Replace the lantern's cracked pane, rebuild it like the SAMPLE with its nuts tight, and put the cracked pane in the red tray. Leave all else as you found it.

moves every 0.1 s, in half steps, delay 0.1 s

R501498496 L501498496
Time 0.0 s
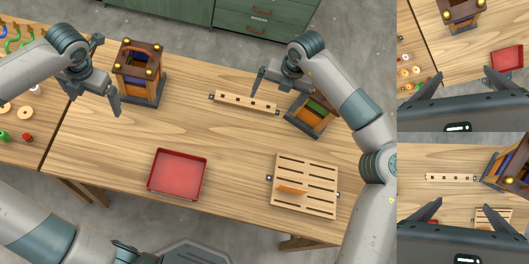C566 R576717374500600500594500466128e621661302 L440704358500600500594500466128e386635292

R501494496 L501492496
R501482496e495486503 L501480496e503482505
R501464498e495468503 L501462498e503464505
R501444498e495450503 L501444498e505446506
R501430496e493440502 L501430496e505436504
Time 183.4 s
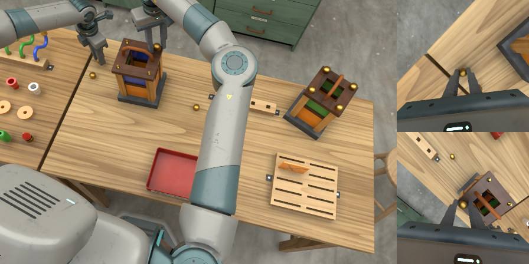C566 R480715421500600500421500438034e531649352 L420764440500600500569500428024e368668378

R501498497500346500500
R501498497500346500500
R501498497500346500500
R501498497500346500500
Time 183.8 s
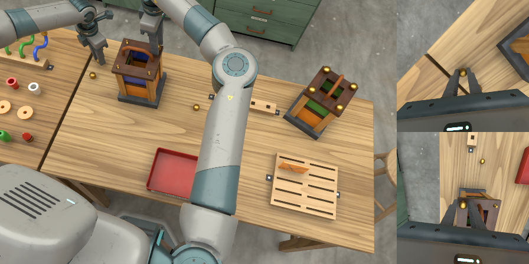C566 R480715421500600500493500400034e531651352 L420764440500600500569500428024e368668378

R503498496500346500500
R501498497500344500500
R501498497500344500500
R500500496500344500500
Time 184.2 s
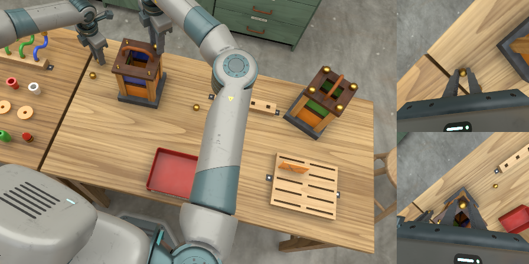C566 R480715421500600500569500428034e531652352 L420764440500600500569500428024e368668378

R500498496500346500500
R503498496500354500500
R503498496500392500500
R503498496500444500466
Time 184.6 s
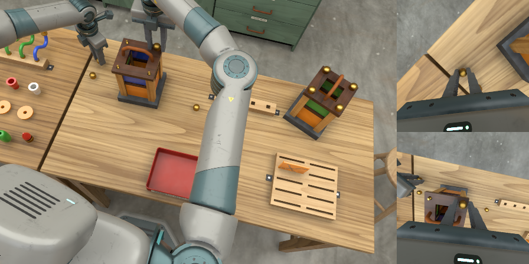C566 R480715421500600500600500492034e531653352 L420764440500600500569500428024e368668378

R501498497500518500500
R501498497500582500500e490496503
R501498497500624500500
R501498497500644500500
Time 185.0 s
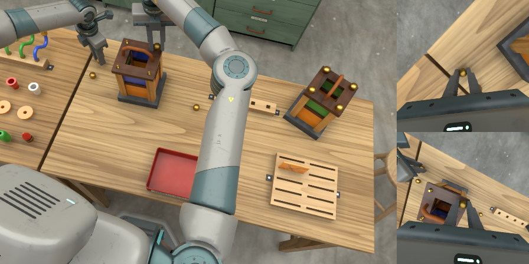C566 R480715421500600500600500492024e531652352 L420764440500600500569500428024e368668378

R503498496500652500500
R503498496500654500500
R503498496500654500500
R501498497500654500500
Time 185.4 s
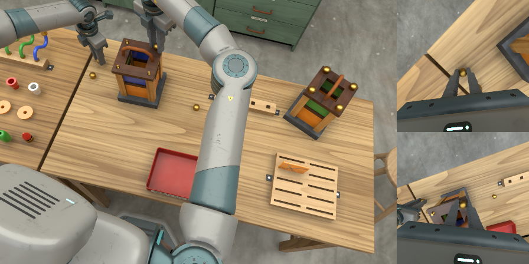C566 R480715421500600500563500422024e531651352 L420764440500600500569500428024e368668378

R501498497500654500500
R501498497500656500500
R503498496500656500500e493488499
R503498496500656500500
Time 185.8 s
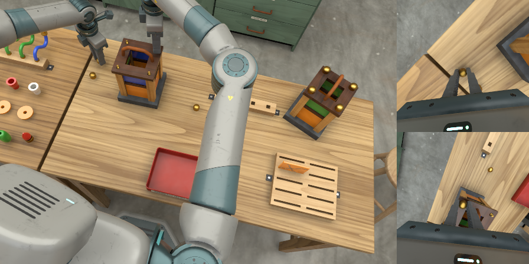C566 R480715421500600500485500401024e531650352 L420764440500600500569500428024e368668378

R503498496500654500500
R503498496500654500500
R501498497499654498500
R501498497499656498500
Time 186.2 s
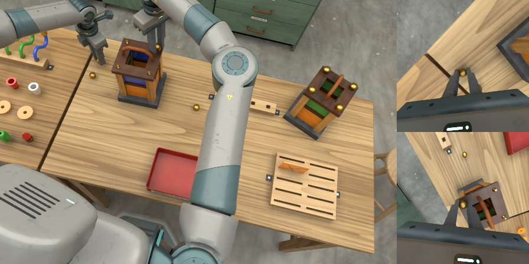C566 R480715421499600500423500437024e531648351 L420764440500600500569500428024e368668378

R501498497500656500500
R503498496500656500500
R503498496500654500500
R503498496500654500500
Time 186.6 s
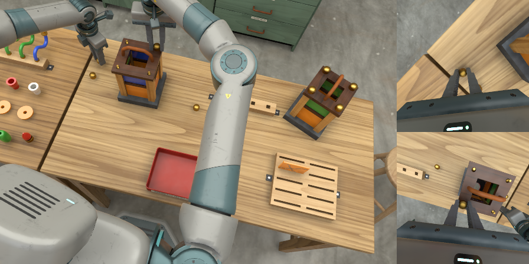C566 R480715421500600500403500526024e531646351 L420764440500600500569500428024e368668378

R503498496500654500500
R503498496500656500500
R501498497500656500500
R501498497500648500500
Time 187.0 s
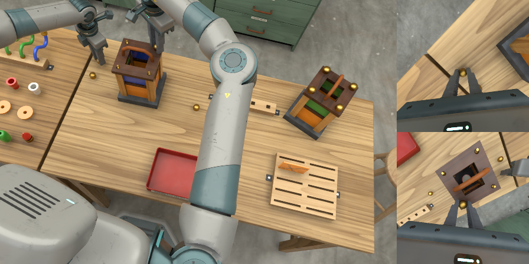C566 R480715421500600500445500584024e530645351 L420764440500600500569500428024e368668378

R501498497500608500500
R503498496500564500500
hold
hold
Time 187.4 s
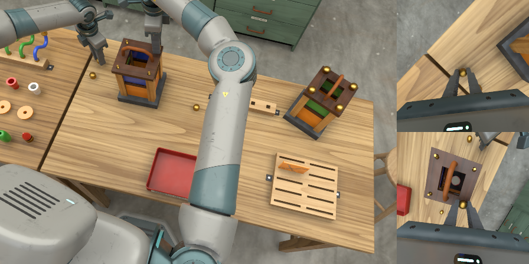C566 R480715421500600500507500600024e530643351 L420764440500600500569500428024e368668378

hold
hold
R501498497500454500510
R501498497500406500500
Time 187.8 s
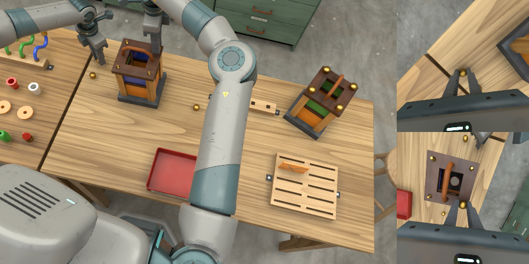C566 R480715421500600500510500599026e530643351 L420764440500600500569500428024e368668378

R501498497500368500500
R503498496500354500500
R503500496500348500500
R501498497500346500500 L501498497
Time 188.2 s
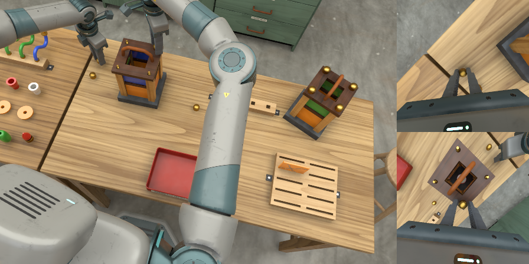C566 R480715421500600500447500585034e530645351 L420764440500600500569500428024e368668378

R501498497500346500500
R501498497500346500500
R501500497500346500500
R503500496500346500500
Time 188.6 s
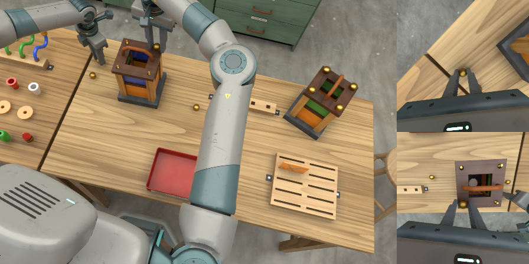C566 R480715421500600500401500517034e530648351 L420764440500600500569500428024e368668378

R503498496500346500500
R503498496501344502500
R501498497501344502500
R500498496500344500500
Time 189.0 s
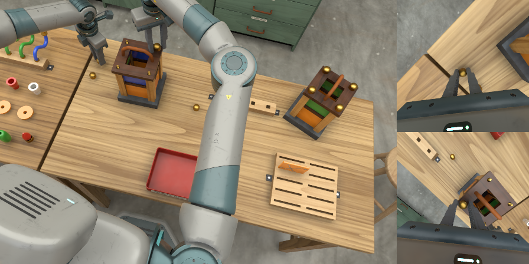C566 R480715421500600500421500438034e531650352 L420764440500600500569500428024e368668378

R500498496500346500500
R501498497500346500500e492506502
R501498497500346500500
R503498496500346500500
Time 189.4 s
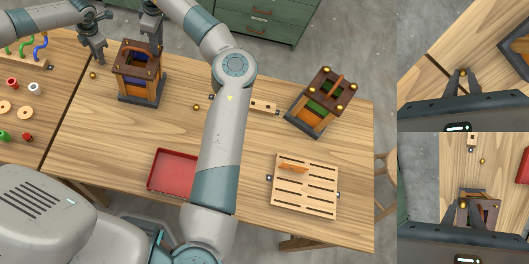C566 R480715421500600500483500402034e531651352 L420764440500600500569500428024e368668378

R503498496500344500500
R503498496500344500500
R501498497500344500500
R501498497500346500500
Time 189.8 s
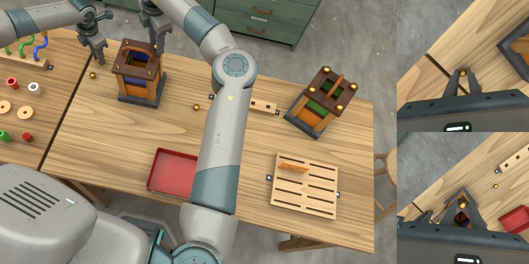C566 R480715421500600500562500421034e531651352 L420764440500600500569500428024e368668378

R501498497500346500500
R501498497500354500500
R503498496500392500500
R503498496500444500466
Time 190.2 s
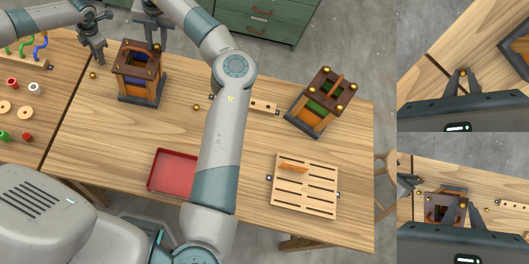C566 R480715421500600500600500492034e531652352 L420764440500600500569500428024e368668378

R503498496500518500500
R501498497500582500500
R501498497500624500500
R501498497500644500500
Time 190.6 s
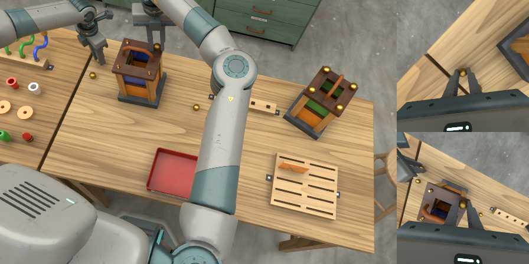C566 R480715421500600500600500501024e531653352 L420764440500600500569500428024e368668378

R503498496500652500500
R503498496502654499500
R503498496502654499500
R503498496502654499500
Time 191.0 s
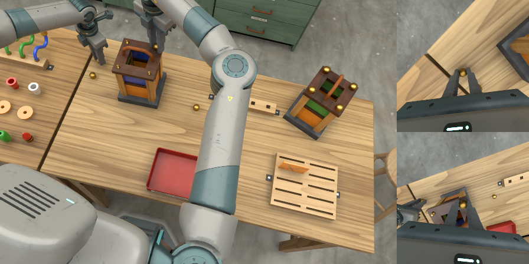C566 R480715421500600500563500422024e531652352 L420764440500600500569500428024e368668378

R501498497500654500500
R501498497500656500500e489492501
R501498497500656500500
R501498497502656499500
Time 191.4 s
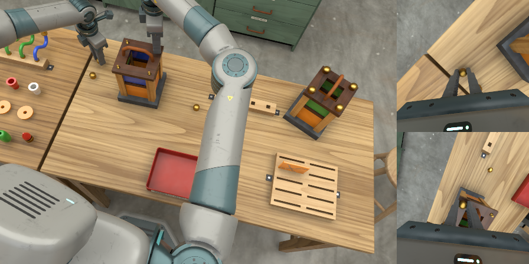C566 R480715421500600500495500400024e531651352 L420764440500600500569500428024e368668378

R503498496502654499500
R503498496502654499500
R503498496500654500500
R503498496500656500500
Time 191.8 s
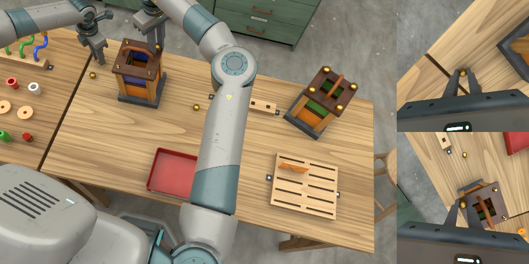C566 R480715421500600500423500437024e531649352 L420764440500600500569500428024e368668378

R503498496500656500500
R503498496500656500500
R501498497500654500500
R501498497500654500500e487484500
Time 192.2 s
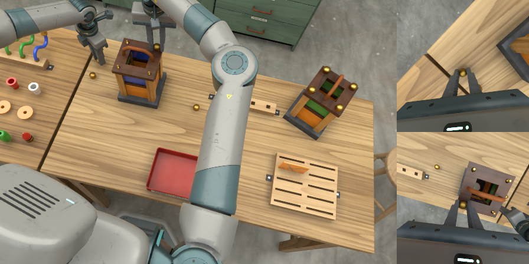C566 R480715421499600500403499526024e531647351 L420764440500600500569500428024e368668378

R501498497499654498500
R501498497499656498500
R503498496500656500500
R503498496500648500500
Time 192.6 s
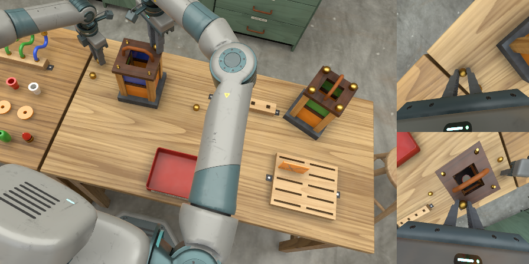C566 R480715421500600500454500589024e530644351 L420764440500600500569500428024e368668378

R503498496500608500500
R503498496500564500500
hold
hold
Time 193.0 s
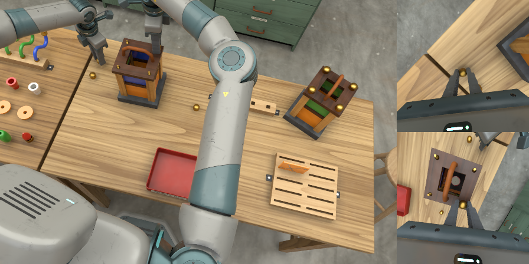C566 R480715421500600500507500600024e530643351 L420764440500600500569500428024e368668378

hold
hold
R503498496500454500510
R503498496500406500500
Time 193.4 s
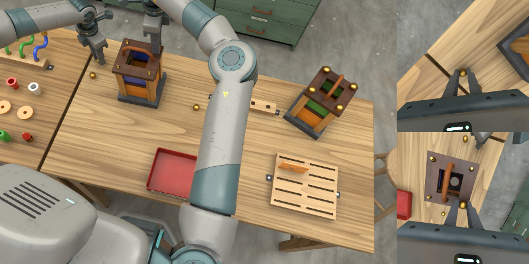C566 R480715421500600500511500599024e530642351 L420764440500600500569500428024e368668378

R503498496500368500500
R501498497500354500500
R501500497500348500500
R501500497502346499500
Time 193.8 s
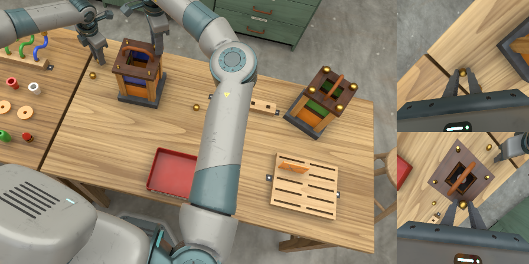C566 R480715421500600500455500589034e530644351 L420764440500600500569500428024e368668378

R501498497502346499500
R503498496502346499500
R503498496500346500500
R503498496500346500500
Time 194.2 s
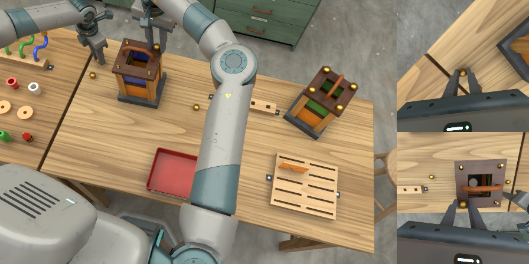C566 R480715421500600500404500527034e531647351 L420764440500600500569500428024e368668378

R501498497500346500500
R501498497500344500500
R501498497500344500500
R500498496500344500500
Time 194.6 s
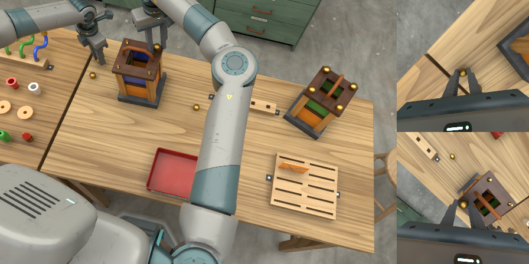C566 R480715421500600500415500447034e531649352 L420764440500600500569500428024e368668378

R501498497500346500500
R501498497500346500500
R501498497500346500500
R502498495500346500500
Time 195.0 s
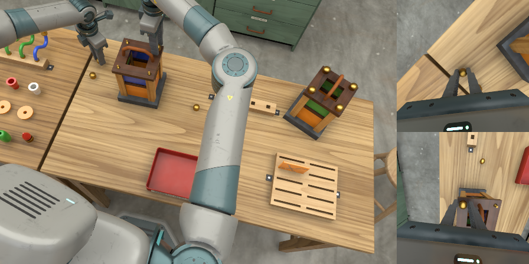C566 R480715421500600500483500402034e531651352 L420764440500600500569500428024e368668378

R503498496500344500500
R503498496500344500500
R501498497500344500500
R501498497500346500500
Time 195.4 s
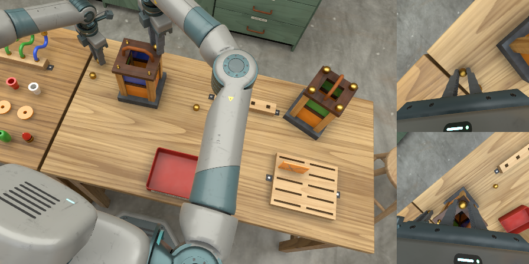C566 R480715421500600500562500421034e531652352 L420764440500600500569500428024e368668378

R501498497500346500500
R501498497500354500500
R503498496500392500500
R503498496500444500466
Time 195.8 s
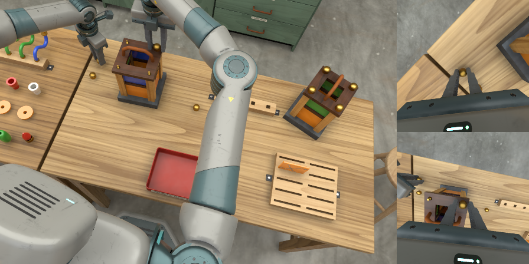C566 R480715421500600500600500501034e531653352 L420764440500600500569500428024e368668378

R503498496500518500500
R501498497500582500500
R501498497500624500500
R501498497500644500500e491490500
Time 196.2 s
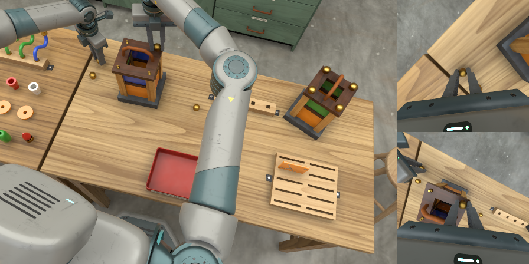C566 R480715421500600500600500492024e531653352 L420764440500600500569500428024e368668378

R503498496500652500500
R503498496500654500500
R503498496500654500500
R501498497500654500500
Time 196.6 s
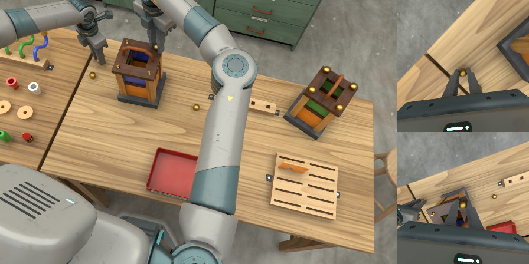C566 R480715421500600500563500422024e531651352 L420764440500600500569500428024e368668378

R501498497500654500500
R501498497502656499500
R503498496502656499500
R503498496502656499500
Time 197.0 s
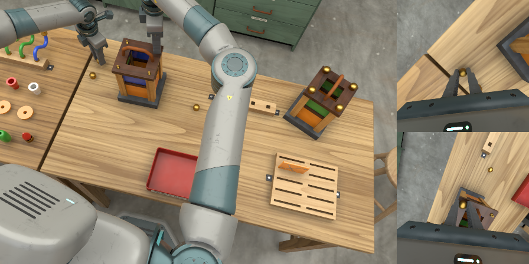C566 R480716421500600500495500400024e531650352 L420764440500600500569500428024e368668378

R503498496500654500500
R503498496500654500500
R501498497500654500500
R501498497500656500500
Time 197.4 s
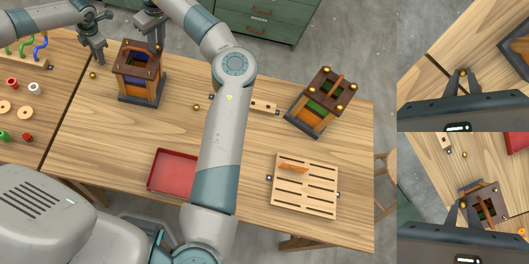C566 R480716421500600500416500445024e531649352 L420764440500600500569500428024e368668378

R501498497500656500500
R503498496500656500500
R503498496500654500500
R503498496500654500500
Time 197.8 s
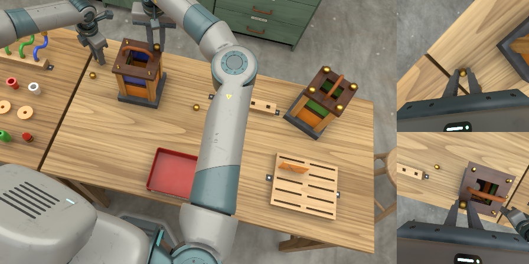C566 R480716421500600500401500515024e531648351 L420764440500600500569500428024e368668378

R503498496500654500500
R501498497500656500500e485486501
R501498497500656500500
R501498497500656500500
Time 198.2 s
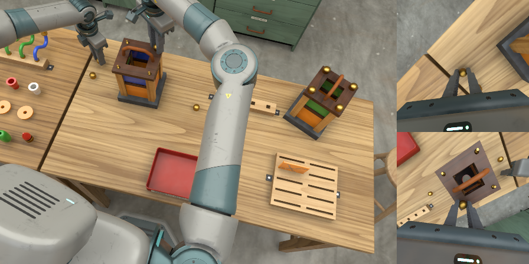C566 R480716421500600500454500589024e530645351 L420764440500600500569500428024e368668378

R503498496500656500500
R503498496500648500500
R503498496500610500500
R503498496500566500500
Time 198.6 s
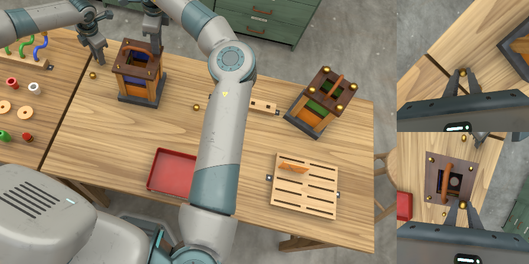C566 R480716421500600500532500595025e529642351 L420764440500600500569500428024e368668378

hold
hold
hold
hold
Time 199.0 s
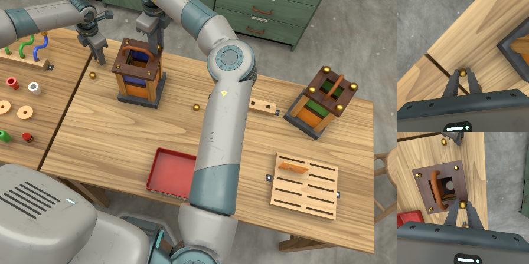C566 R480716421500600500550500587024e529642351 L420764440500600500569500428024e368668378

R501498497500500500516
hold
hold
hold
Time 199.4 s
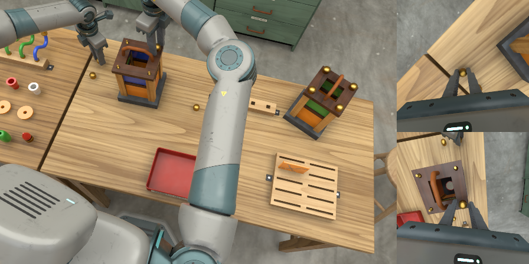C566 R480716421500600500550500587040e529642351 L420764440500600500569500428024e368668378

R503492496 L501492497
R504460496501498502500 L504464494500494500500
R507422492501490502500 L508430489500484500500e499458498
R521386480501460502500 L520394474500456500500
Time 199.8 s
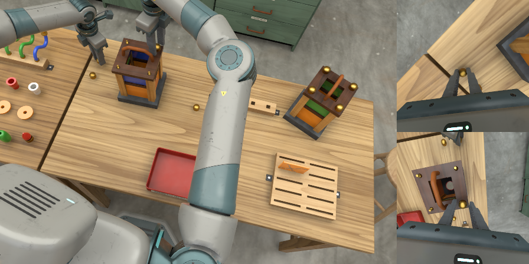C566 R480715421500600500550500587040e529641350 L420763440500600500570500428024e367667378

R537366466500426500500 L531374455500426500500
R551370454500396500500 L542362441498400501500e495410489
R559388448500378500500 L547356434498386501500e500404487
R562436446500370500500 L550354430498378501500e505402484
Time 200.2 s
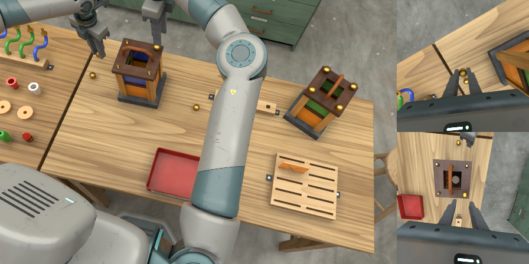C566 R485696417500600500521500598040e534632347 L424746435500600501589500454024e365655377

R563486448500364500500 L552352429497374499500e509402482
R561546449500362500500 L551352427497372499500e514400479
R560594450500362500500 L552350429497372499500e519398475
R559628448500362500500 L552352426498372501500e526396471
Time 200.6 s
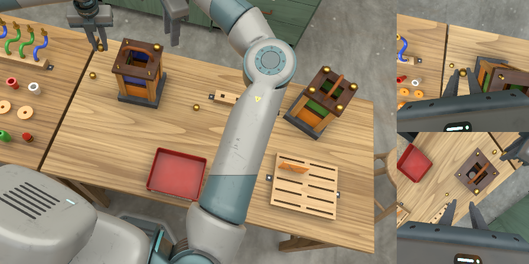C566 R495692409500600500443500582040e551633342 L433720424500600500596500527024e365634373

R557644449500362500500 L555360423498372501500e531398469
R557648449500362500500 L564386409500372500500e537404468
R555650450500362500500 L571422401500376500500e543416469
R555650450500362500500 L566470409500398500500e544442480
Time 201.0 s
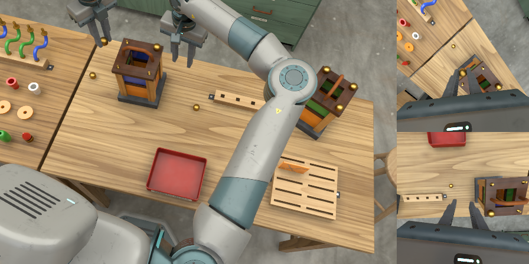C566 R503712402500600500405500531040e561644339 L440701413500600500564500577024e368622368

R556650451500364500500 L551504427498424501500
R553644453500370500500 L530516453497454499500
R546634459500380500500 L514514475
R535614467500406500500
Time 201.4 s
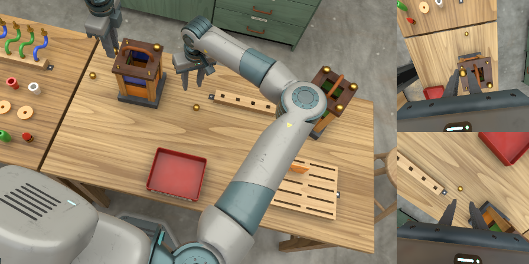C566 R513738394500600500413500452040e574662334 L450699401499600500520500598024e374614366

R523594475500436500500
R512562485500464500500
hold
hold
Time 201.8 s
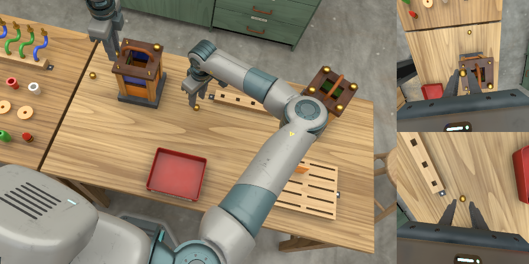C566 R517752391500600500434500425040e576668332 L450700400500600499518501598024e374614366

hold
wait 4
R497498499 L497498499
hold
hold
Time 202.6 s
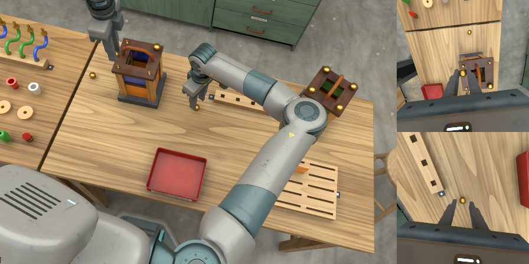C566 R517754391500600500436500423040e576669332 L450700400500600499518501598024e374614366

R497498499
hold
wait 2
R501520497e496510502 L499526498
R501542497e495522503 L499550498
